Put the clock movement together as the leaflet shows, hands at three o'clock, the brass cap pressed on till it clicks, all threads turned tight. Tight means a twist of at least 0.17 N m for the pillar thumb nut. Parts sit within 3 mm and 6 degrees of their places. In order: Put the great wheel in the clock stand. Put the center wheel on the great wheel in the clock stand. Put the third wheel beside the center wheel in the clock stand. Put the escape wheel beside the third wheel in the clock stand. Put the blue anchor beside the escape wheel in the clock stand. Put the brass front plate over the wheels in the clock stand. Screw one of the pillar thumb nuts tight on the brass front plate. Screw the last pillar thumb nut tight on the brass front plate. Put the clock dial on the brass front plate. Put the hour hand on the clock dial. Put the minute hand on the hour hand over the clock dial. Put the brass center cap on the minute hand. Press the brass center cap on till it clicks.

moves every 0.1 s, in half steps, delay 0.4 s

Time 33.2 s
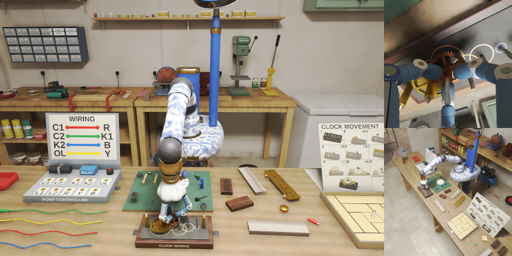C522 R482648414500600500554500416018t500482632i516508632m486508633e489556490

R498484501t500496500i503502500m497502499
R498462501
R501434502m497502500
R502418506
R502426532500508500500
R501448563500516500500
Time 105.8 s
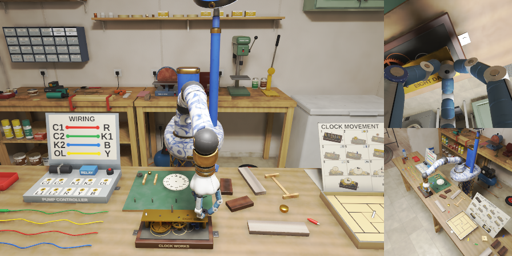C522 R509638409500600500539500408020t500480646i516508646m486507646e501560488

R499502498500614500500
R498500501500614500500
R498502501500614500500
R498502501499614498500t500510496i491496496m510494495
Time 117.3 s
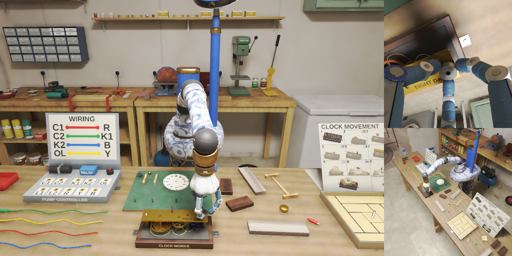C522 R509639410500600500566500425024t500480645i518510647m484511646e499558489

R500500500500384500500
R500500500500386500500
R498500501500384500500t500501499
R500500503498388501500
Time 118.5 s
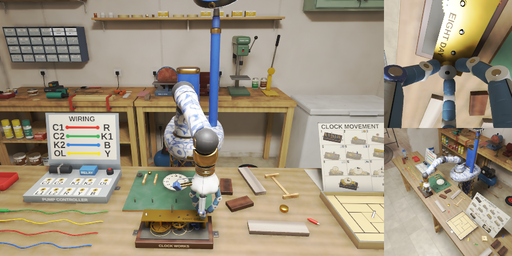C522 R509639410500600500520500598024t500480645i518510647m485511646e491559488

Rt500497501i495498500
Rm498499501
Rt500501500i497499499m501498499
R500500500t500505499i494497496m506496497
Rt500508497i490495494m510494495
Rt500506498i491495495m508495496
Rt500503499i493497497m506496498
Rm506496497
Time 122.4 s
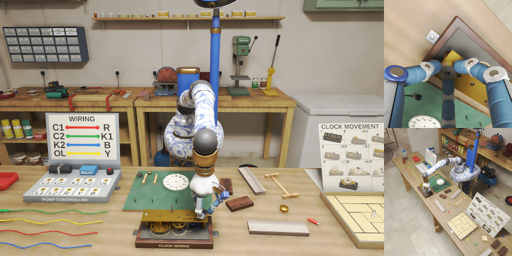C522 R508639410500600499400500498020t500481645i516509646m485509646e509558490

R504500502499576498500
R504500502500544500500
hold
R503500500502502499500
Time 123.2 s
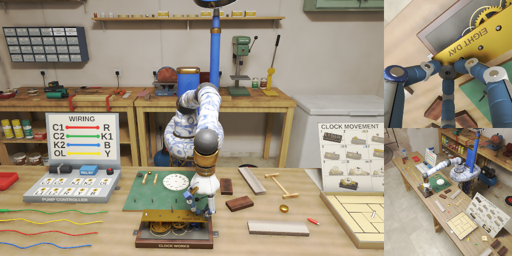C522 R508639410499600500461500592020t500481645i516509646m485509645e515561490

R503500500500486500500t500499500i501500500m499500500
R503500500500472500500t500499500i501501500m499501500
R503500500500448500500t500498500i501501500m498501500
R501500502500424500500
R498500501500404500500t500501500
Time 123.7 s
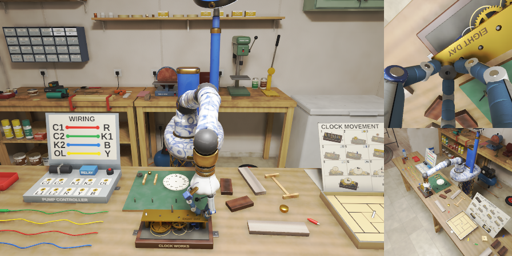C522 R509639410500600500459500591021t500480646i516509647m485509646e514561490

R497500500500392500500t500501500i499498499
R497498500500386500500
R500498500500386500500
R498500501500386500500
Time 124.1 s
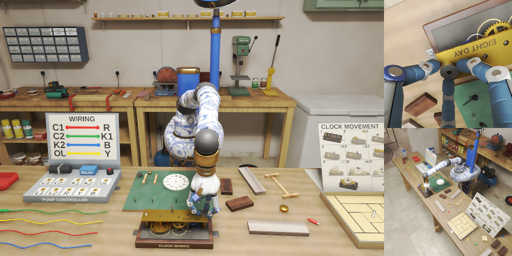C522 R509639410500600500425500566026t500479646i518512647m483510646e513560490

R500500500500384500500
R497500500500386500500
R500498500500386500500
R500498500500386500500
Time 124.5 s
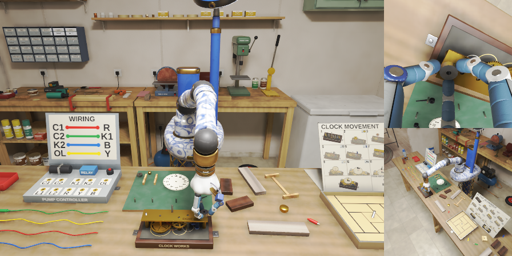C522 R509639410500600500400500501025t500480646i518510647m483511646e510559490

R500498500500384500500
R499500498500384500500
R499500498501386502500
R500500500500386503500
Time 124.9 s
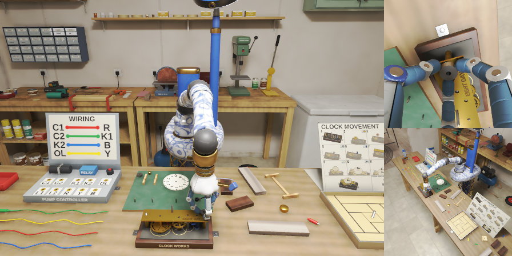C522 R509639410501600500440500420025t500480646i518510646m483511646e505558489

R500500500500384500500i502501500m499500500
R500498500500384500500t500499500
R499500498500386500500
R500500500500386500500t500498500i501501500m499501500
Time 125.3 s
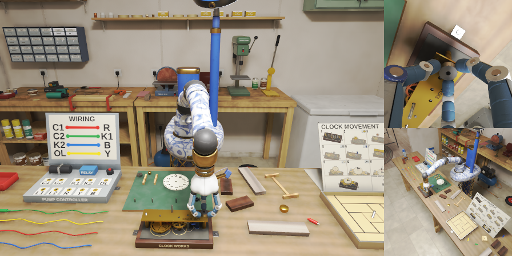C522 R509639410500600500509500400025t500480646i518510646m483511646e502558489

R501500502500386500500t500498501m499501501
R501500502500386500500m499501501
R500498500500386500500
R498500501498384501500m499500500
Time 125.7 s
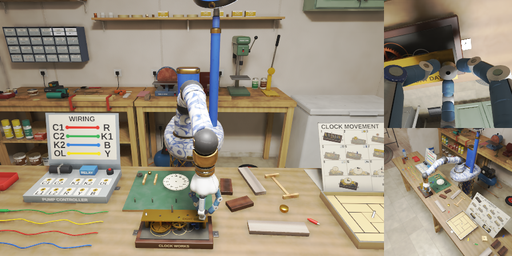C522 R509639410500600500586500449027t500479646i519511646m482511646e498559488

R498500501498386501500
R501500502501386502500
R500500500501388502500
R500500500500402500500
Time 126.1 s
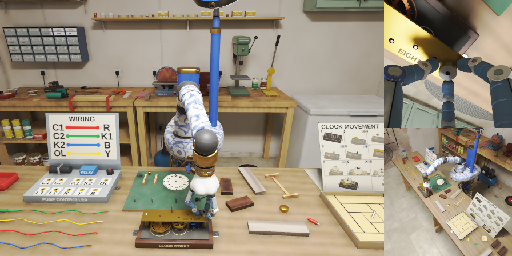C522 R509639410500600500598500519029t500477646i520511646m481512647e496559488

R498498501500422500500
R498500501500454500500
R500500500
hold
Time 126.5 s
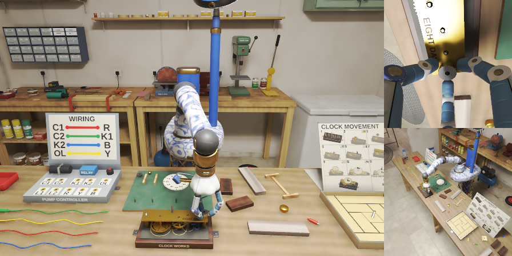C522 R509639410500600500545500589030t500477647i520511646m480511647e492560488

hold
R502498499t500505500i496498500m504498500
hold
R502498499t500505500i496498500m504498500
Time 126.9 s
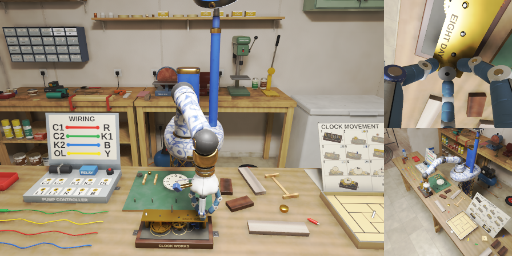C522 R509639410500600500518500598030t500477647i520511646m480511647e491560487

R500498500500504500500t500501500i496498500m504497500
R500498500500516500500t500501499i499499499m502499499
R500500500500534500500t500505498i494496497m505497497
R500500500500560500500t500509496i490495495m509495495
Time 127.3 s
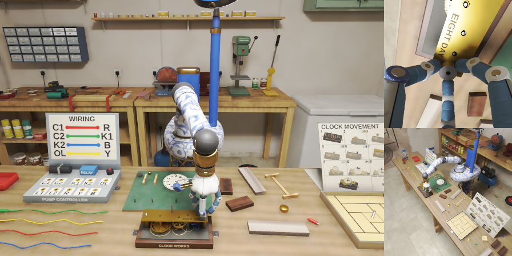C522 R509639410500600500519500598023t500481647i517510647m483510647e491560487

R500498500500584500500t500507497i491496496m507495496
R500498500500600500500m506494497
R500498500500608500500t500507497i490496495m507493496
R500498500500612500500i489496495m508493496
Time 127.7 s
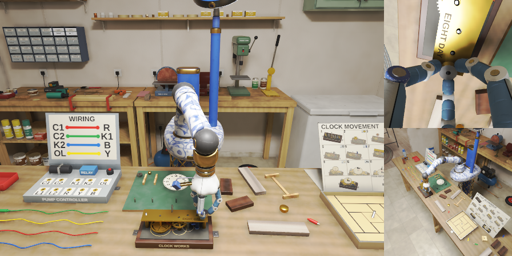C522 R509639410500600500542500591021t500482646i517509646m485510646e492560487

R500498500500614500500t500508496i488495494m509493495
R500498500499614498500
R500498500499614498500t500508497i488496495
R500498500500614500500
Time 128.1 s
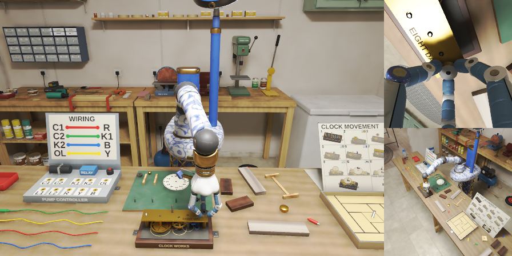C522 R509639410500600501589500546020t500482646i516509646m485510646e494560488

R500498500500614500500
R500498500500612500500
R500498500500612500500
R500498500500612500500
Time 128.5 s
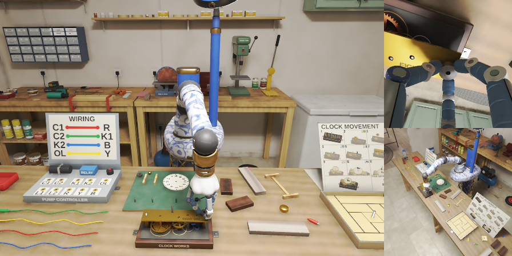C522 R509639410500600500594500466020t500482646i516508646m485509646e497558488

R501498502499614498500
R501498502499614498500
R501498502500612500500
R501500502500612500500
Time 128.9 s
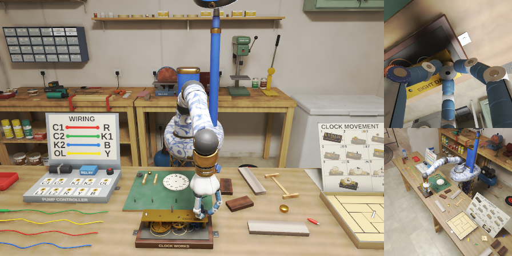C522 R509639410500600500539500408020t500482647i516508646m485509646e501558489

R500498500499614498500e524500504
R501498502499614498500
R501500502500614500500
R501500502500614500500
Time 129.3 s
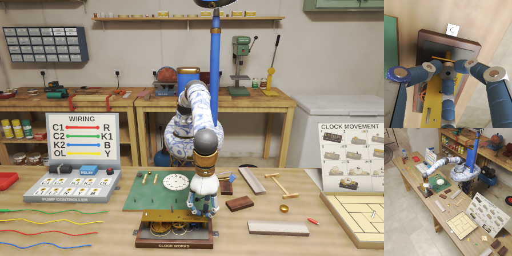C522 R509639410500600500450500413020t500483646i515509646m484509646e505558489

R501498502500612500500m509492495
R501498502500614500500
R501500502500614500500
R501500502499612498500
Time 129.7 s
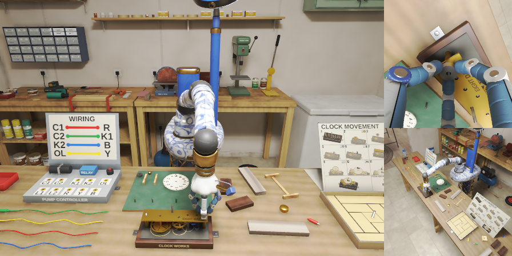C522 R509639410500600500405500468020t500483646i515509646m484510646e508559490

R502500503499610498500
R502500503500596500500
R504500502502578499500
R503498500502544499500
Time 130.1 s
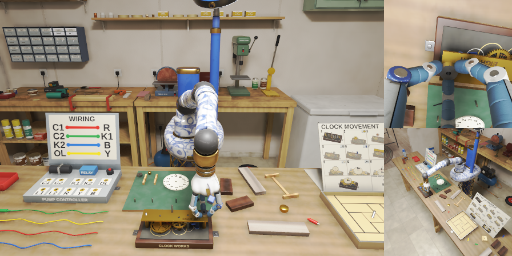C522 R509639410500600500412500548020t500483646i516510647m485509646e512560490

R501498502500516500500
hold
hold
Rt500506497i490496495m506494497
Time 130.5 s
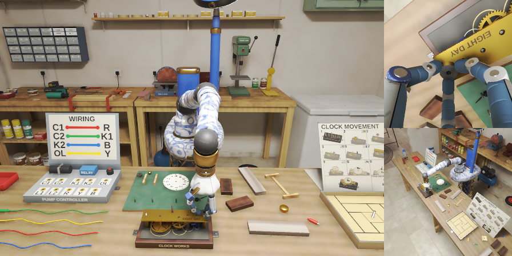C522 R509639410500600500460500591020t500483646i516509647m485509646e514561490

R504500502500496500500t500502499i497499499m502498499
R504500502500486500500t500499500i501500500m499500500
R502500503502472499500t500499500i501501500m499501500
R501500502502448499500t500498500i501501500m498501500
R498500501500424500500t500498500i501501499m497502500
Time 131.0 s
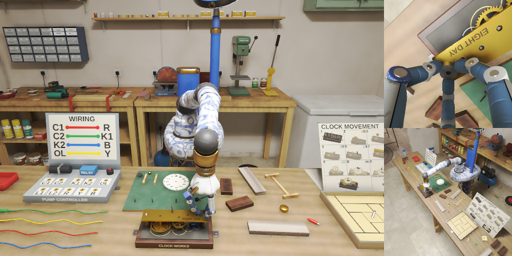C522 R509639410500600499461500592020t500483646i516509647m485509646e514561490

R500500500500400500500t500497500
R498500501500386500500i501500499
R497498500498380501500
R497498500498382501500
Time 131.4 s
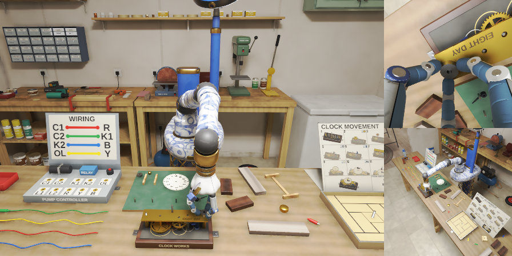C522 R509639410500600500443500582024t500481647i519511647m484510646e514561490

R498500501501382502500m499500500
R499500498501380502500t500499500
R499500498500378500500
R500498500500380500500m499500500
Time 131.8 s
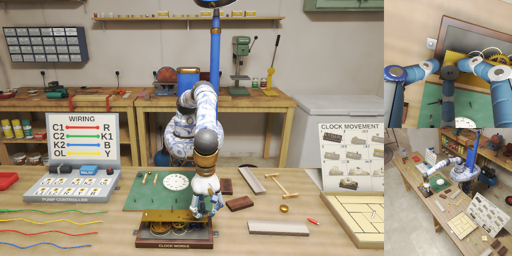C522 R509639410500600499400500508029t500478647i520512646m482511646e510558490

R498498501500380500500
R499498498500378500500
R499500498500380500500
R500500500501382502500
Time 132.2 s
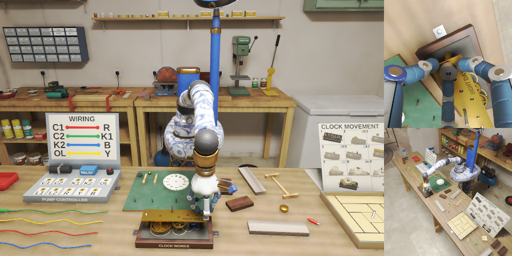C522 R509639410500600500430500429030t500477647i520512646m481511646e506558489

R500500500501380502500
R500500500500380500500
R500500500500380500500
R500498500500380500500
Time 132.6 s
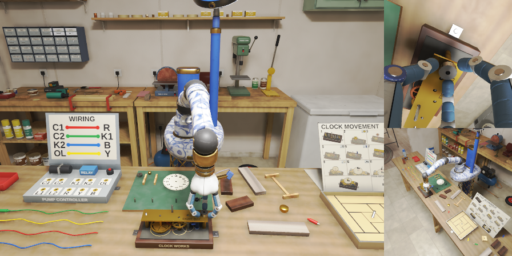C522 R509639410500600500499500400030t500477647i520512646m480511646e503558489

R500500500500380500500
R500500500500384500500
R500500500498400501500
R501500502498422501500
